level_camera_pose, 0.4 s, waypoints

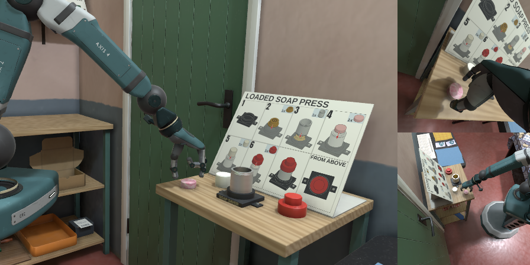R -14 284 937, 0 100 0, 94 0 33, 40, tips 15 9 124, 15 85 125, 6 44 75. Camera 324, 1 17 98, 100 -5 0
R497571484500600500594500533040t500500500i500500500m500500500

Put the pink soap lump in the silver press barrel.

R496574484500600500595500533032t500505500i500494500
